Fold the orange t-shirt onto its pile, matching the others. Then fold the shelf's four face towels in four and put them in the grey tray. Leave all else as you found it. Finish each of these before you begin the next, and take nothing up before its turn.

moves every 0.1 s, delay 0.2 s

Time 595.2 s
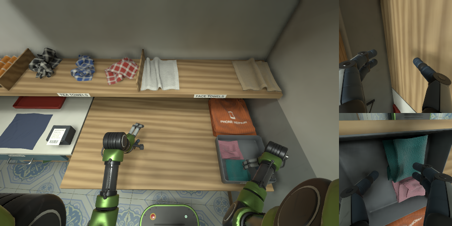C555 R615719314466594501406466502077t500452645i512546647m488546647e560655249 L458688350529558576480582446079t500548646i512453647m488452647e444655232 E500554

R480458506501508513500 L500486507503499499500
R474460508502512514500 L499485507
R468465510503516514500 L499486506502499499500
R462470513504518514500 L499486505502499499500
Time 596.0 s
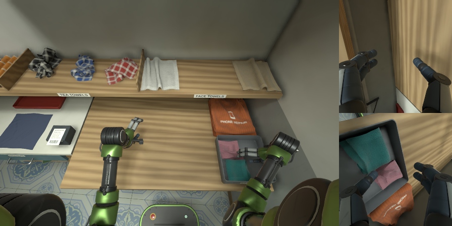C555 R597698321446581520422442524079t500452645i512547647m488547647e559656248 L458680354528554579482584449079t500548646i512453647m488452647e444656235 E500554

R450478521505520514500 L500489505
R451477521506519513500 L500488505503499499500
R452476522506518511500 L500488505
R452474522507517510500 L500488505502499499500
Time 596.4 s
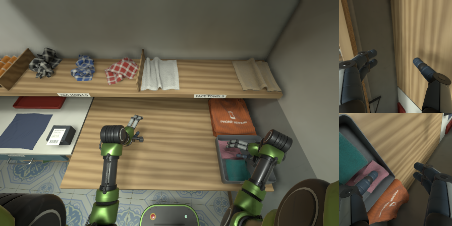C555 R581690329441572537438430536079t500452645i512547647m488547647e556656244 L458676356528552581483585451079t500548646i512453647m488452647e444656236 E500554

R452474523507517508500 L500488506502499499500
R451473523507517508500 L500488506502499499500
R451473524508516508500 L501488506502499499500
R451473525508516508500 L501488506503499499500
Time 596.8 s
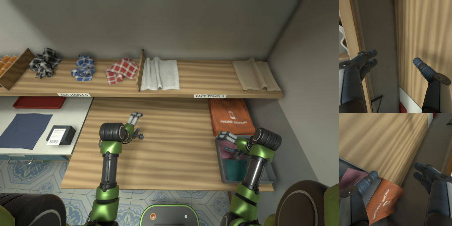C555 R566682337443563553452422541079t500452645i512547647m488547647e554656239 L458673358528550582485587453079t500548646i512453647m488452647e445656238 E500554

R451473525508516508500 L501487507
R451473526508516508500 L500487507503499500500
R452472526508516507500 L500486507
R452472527507516506500 L500486507502499499500
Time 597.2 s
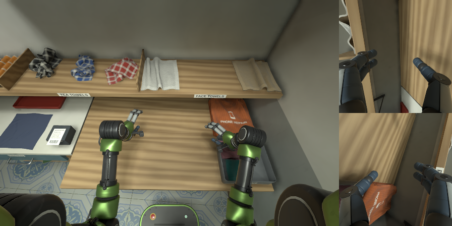C555 R550674346449554567466416542079t500452645i512547647m488547647e553656236 L459669361527547584486588455079t500548646i512453647m488452647e445656240 E500554

R452471527506516506500 L501485508
R451469527504514504500 L501485509
R451466527503513503500 L501484509501500500500
R451465528501512501500 L501483509
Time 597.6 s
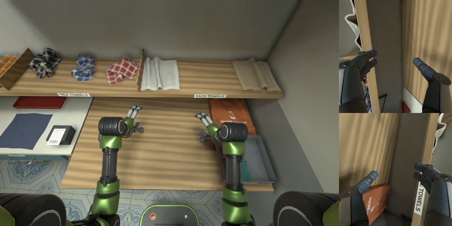C554 R535665355459546579478411541079t500452645i512547647m488547647e555656238 L459664363527546585487589456079t500548646i512453647m488452647e445656244 E500554

R451466528501512501500 L501482509
R454470530500511501500 L501481510
R457475533500511501500 L501480511
R464483539500508500500 L501479513
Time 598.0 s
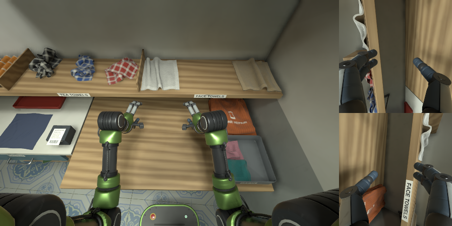C555 R520654365469545584485411542079t500452645i512547647m488547647e553655252 L459659367527545585487589457079t500548646i512453647m488452647e445656249 E500554

R469491544500506500500 L502479516
R478497545 L502482516
R487500542 L502486514
R493501534 L502491510
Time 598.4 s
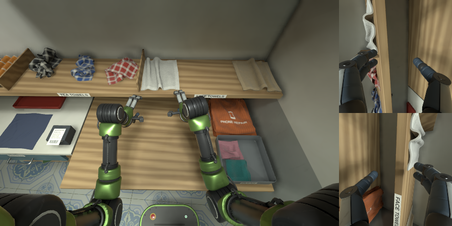C555 R509650378476545586488411544079t500452645i512547647m488547647e546652267 L460653371527545585487589457079t500548646i512453647m488452647e445655257 E500554

R498501526 L502494506
R499501515
hold
hold
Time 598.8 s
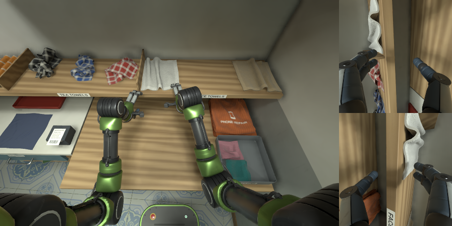C555 R507653389476545586488411544079t500452645i512547647m488547647e544651275 L459653375526545585487589457079t500548646i512453647m488452647e445656261 E500554

hold
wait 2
R501501502
R502502505
R502505509
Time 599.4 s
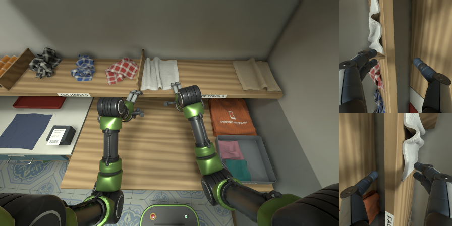C555 R508651389476545586489411544079t500452645i512547647m488547647e544649275 L460651374527545585487589457079t500548646i512453647m488452647e445654260 E500554

R502507511
R502509513
R502510512500500499500
R501509510
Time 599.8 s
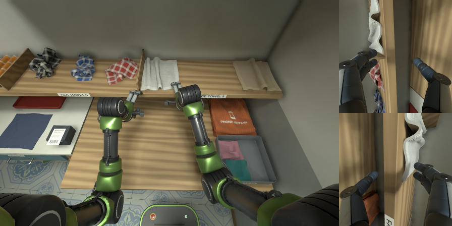C555 R508653392476545586489411544079t500452645i512547647m488547647e544648277 L460651374527545585487589457079t500548646i512453647m488452647e445654260 E500554

R500508507
R500505504
hold
hold
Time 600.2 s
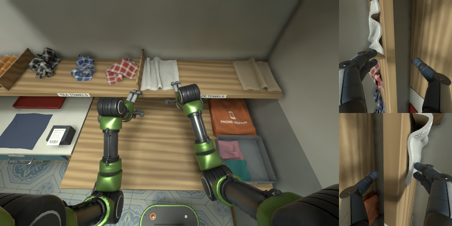C555 R507658396476546586488411544079t500452645i512547647m488547647e543650280 L459653375526545585487589457079t500548646i512453647m488452647e445656261 E500554

hold
hold
R500500499
R500501499
R500502499
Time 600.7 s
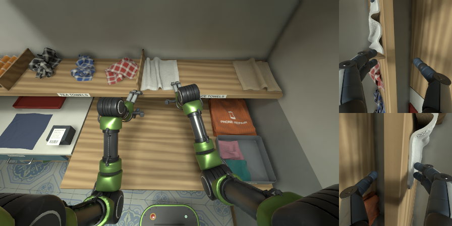C555 R507659397476545586488411544079t500452645i512547647m488547647e543650280 L459653375526545585487589457079t500548646i512453647m488452647e445656261 E500554

hold
R501502498
R501502498
R502502498
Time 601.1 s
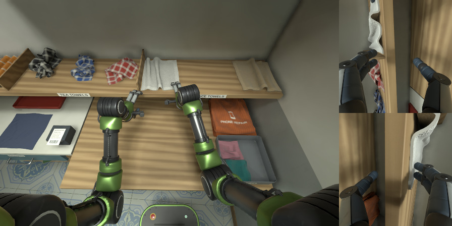C555 R507659397476545586488411544079t500452645i512548647m488548647e543650280 L459653375526545585487589457079t500548646i512453647m488452647e445656261 E500554

R504501498i500499500
R507500498i500498500
R510500498m500498500
R513500498i500497500m500497500
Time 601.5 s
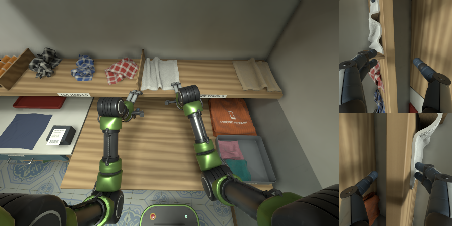C555 R508658395477545586488411544081t500452645i512549647m488549646e544648278 L460651374527545585487589457079t500548646i512453647m488452647e445654260 E500554

R516501497
R517501497
R517500496i500496500m500496500
R517500497
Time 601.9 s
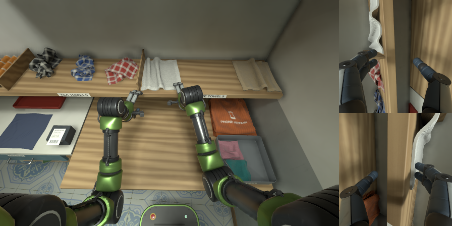C555 R513658395477545586488411544081t500452645i512549647m488550646e546649277 L460651374527545585487589457079t500548646i512453647m488452647e445654260 E500554

R518500497i500495500m500495500
R518501497
R518501496i500495500
R518501496m500495501
